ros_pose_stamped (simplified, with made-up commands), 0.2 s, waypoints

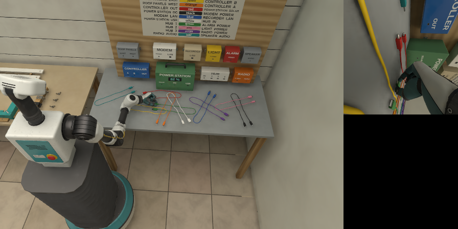R 529 -458 831, -10 -77 -63, 99 -15 4, 6, tips 13 32 125, 15 63 127, 6 44 74, -10 40 66, -22 39 59. Base. Camera -578 -587 2168, 60 0 -80, 2 -100 1
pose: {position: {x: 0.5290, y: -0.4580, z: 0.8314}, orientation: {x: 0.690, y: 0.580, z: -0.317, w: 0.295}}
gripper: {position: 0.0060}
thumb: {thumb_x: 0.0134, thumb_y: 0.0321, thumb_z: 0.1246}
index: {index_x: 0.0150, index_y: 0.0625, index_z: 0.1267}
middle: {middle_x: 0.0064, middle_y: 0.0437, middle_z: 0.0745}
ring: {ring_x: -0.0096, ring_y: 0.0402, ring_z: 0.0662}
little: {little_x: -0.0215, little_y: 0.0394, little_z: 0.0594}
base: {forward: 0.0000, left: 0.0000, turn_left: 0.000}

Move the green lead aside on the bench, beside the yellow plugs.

pose: {position: {x: 0.5265, y: -0.4581, z: 0.8280}, orientation: {x: 0.691, y: 0.581, z: -0.318, w: 0.290}}
gripper: {position: 0.0000}
thumb: {thumb_x: 0.0149, thumb_y: 0.0376, thumb_z: 0.1245}
index: {index_x: 0.0166, index_y: 0.0528, index_z: 0.1256}
middle: {middle_x: 0.0063, middle_y: 0.0435, middle_z: 0.0746}
ring: {ring_x: -0.0096, ring_y: 0.0403, ring_z: 0.0664}
little: {little_x: -0.0214, little_y: 0.0394, little_z: 0.0595}
base: {forward: 0.0000, left: -0.0001, turn_left: 0.000}
